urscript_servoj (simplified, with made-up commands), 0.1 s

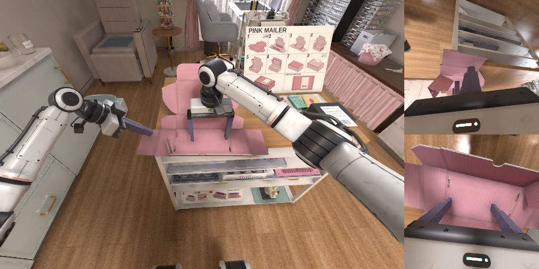R joints 67 6 -60 62 56 -101 46, 557 -54 715, 1 0 -100, -1 100 0, 120. L joints 39 33 -25 85 72 -81 -44, 575 177 733, 26 -58 -77, 91 42 -1, 0. Torso joints 215. Base. Head -3 48. Camera 147 -4 1183, 67 -4 -74, -5 -100 0
right: servoj([1.1620, 0.1058, -1.0407, 1.0838, 0.9721, -1.7602, 0.7993])
right: rq_move(16)
left: servoj([0.6869, 0.5827, -0.4384, 1.4755, 1.2552, -1.4191, -0.7637])
left: rq_move(255)
set_torso([0.215])
set_base([0.000, 0.000, 0.0000])
set_head([-0.0528, 0.8383])

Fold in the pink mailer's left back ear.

right: servoj([1.1499, 0.1076, -1.0460, 1.0790, 0.9697, -1.7469, 0.7912])
left: servoj([0.8525, 0.4825, -0.4848, 1.1637, 1.2701, -1.4319, -0.9704])
left: rq_move(254)
set_base([0.000, 0.000, -0.0001])
